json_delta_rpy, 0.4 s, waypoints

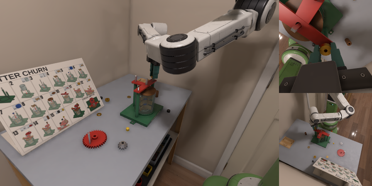R 672 51 205, 0 0 -100, 78 -63 0, 27. Base. Camera 359 724 472, 45 -76 -46, -84 -53 6

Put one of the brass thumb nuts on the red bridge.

{"arm": {"position": {"x": 0.4, "y": 0.2, "z": -6.5}, "rotation": {"roll": 0.0, "pitch": 0.1, "yaw": 0.0}, "grip": 0.00}, "base": {"forward": 0.2, "left": -0.6, "turn_left": 0.0}}
